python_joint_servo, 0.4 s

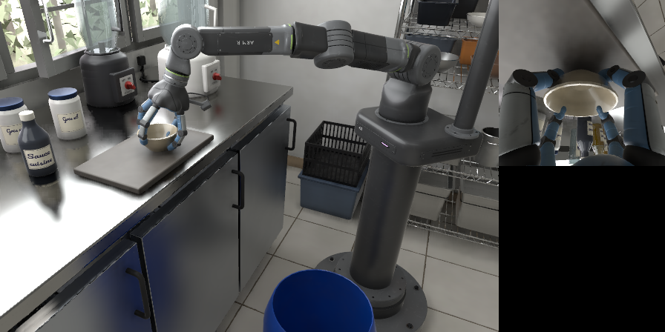R joints -15 73 -60 31 -121 -69 126, 789 9 880, 37 -2 -93, 69 67 26, 79, tips 0 -47 146, 45 0 146, 0 48 146, -50 -1 146. Camera 860 925 1297, -29 -82 -49, -95 33 1
arm.servo_j([-0.270, 1.272, -1.044, 0.541, -2.114, -1.204, 2.204])
arm.gripper.move(0.079)
arm.move_thumb(0.000, -0.047, 0.146)
arm.move_index(0.045, 0.000, 0.146)
arm.move_middle(0.000, 0.048, 0.146)
arm.move_ring(-0.050, -0.001, 0.146)

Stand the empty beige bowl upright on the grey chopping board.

arm.servo_j([-0.279, 1.275, -1.042, 0.565, -2.111, -1.188, 2.194])
arm.gripper.move(0.064)
arm.move_thumb(0.000, -0.037, 0.144)
arm.move_index(0.028, 0.000, 0.142)
arm.move_middle(0.001, 0.033, 0.143)
arm.move_ring(-0.036, -0.002, 0.144)
